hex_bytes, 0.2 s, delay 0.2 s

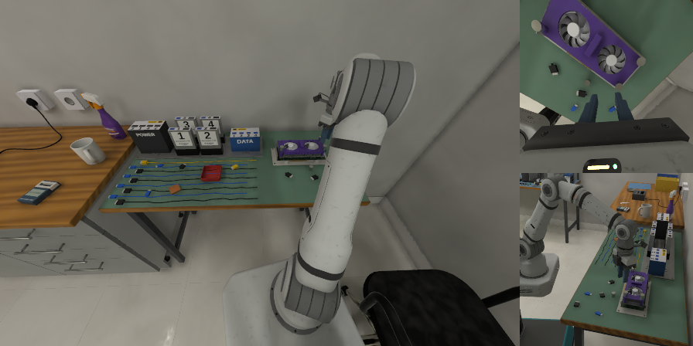R 284 439 628, 0 100 0, 72 0 70, 31. Camera 590, 0 72 69, 100 0 0

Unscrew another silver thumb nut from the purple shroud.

82783B9368017F4C1CB79
